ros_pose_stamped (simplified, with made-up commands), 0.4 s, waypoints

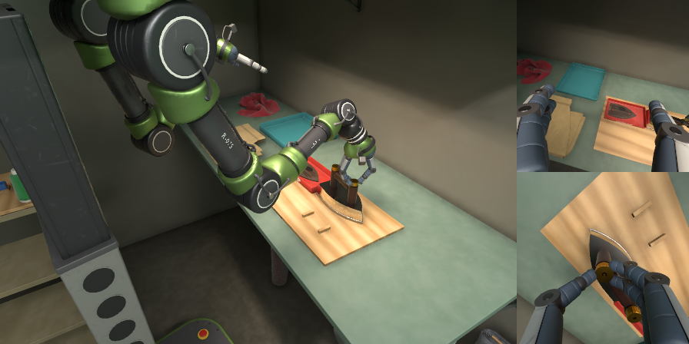R 630 -200 1045, 0 0 -100, -75 66 0, 16, tips 0 -17 145, 12 17 146, -12 15 146. L 550 223 1334, 82 0 -58, 0 -100 1, 126, tips 0 75 145, 12 -74 147, -12 -74 147. Base. Camera -109 -708 1646, 49 68 -55, 79 -61 -4
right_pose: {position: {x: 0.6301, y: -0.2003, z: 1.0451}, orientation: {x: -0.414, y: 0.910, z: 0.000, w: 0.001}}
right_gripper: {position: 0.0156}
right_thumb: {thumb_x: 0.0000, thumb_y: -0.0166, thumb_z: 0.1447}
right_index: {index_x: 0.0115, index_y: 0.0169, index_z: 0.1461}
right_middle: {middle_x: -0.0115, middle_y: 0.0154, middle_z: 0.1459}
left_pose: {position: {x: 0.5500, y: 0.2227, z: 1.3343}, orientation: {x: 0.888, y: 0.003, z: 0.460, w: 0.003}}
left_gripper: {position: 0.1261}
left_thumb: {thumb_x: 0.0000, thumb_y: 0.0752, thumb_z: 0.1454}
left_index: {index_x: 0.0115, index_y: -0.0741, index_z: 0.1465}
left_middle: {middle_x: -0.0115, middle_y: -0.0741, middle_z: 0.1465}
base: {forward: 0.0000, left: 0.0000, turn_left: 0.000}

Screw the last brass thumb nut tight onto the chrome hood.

right_pose: {position: {x: 0.6290, y: -0.2001, z: 1.0444}, orientation: {x: -0.334, y: 0.942, z: 0.000, w: 0.000}}
right_gripper: {position: 0.0010}
right_thumb: {thumb_x: 0.0000, thumb_y: -0.0056, thumb_z: 0.1399}
right_index: {index_x: 0.0115, index_y: 0.0066, index_z: 0.1425}
right_middle: {middle_x: -0.0115, middle_y: 0.0076, middle_z: 0.1433}
left_pose: {position: {x: 0.5500, y: 0.2228, z: 1.3343}, orientation: {x: 0.888, y: 0.003, z: 0.461, w: 0.003}}
base: {forward: 0.0001, left: 0.0000, turn_left: 0.000}
